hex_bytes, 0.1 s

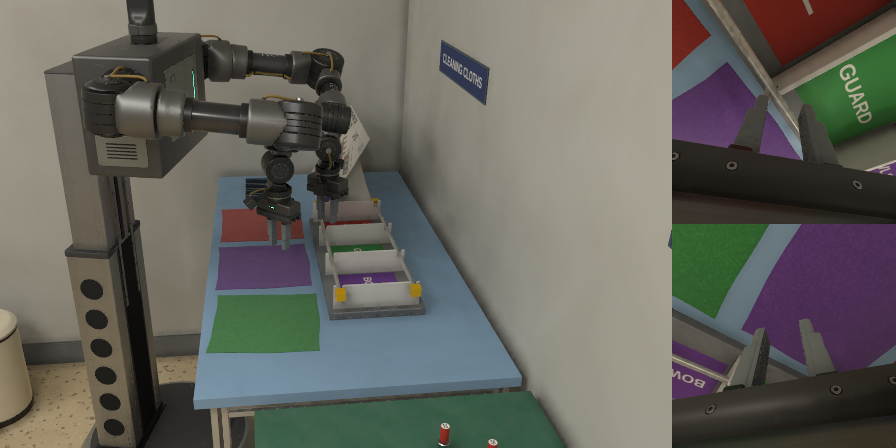R -139 749 1539, 0 100 0, -80 0 60, 32. L -17 749 1708, 0 100 0, 80 0 -59, 32. Base. Camera 1662, 0 41 91, 100 -1 0

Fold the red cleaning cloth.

800800800800800800B61800800800800800800B588008008D2
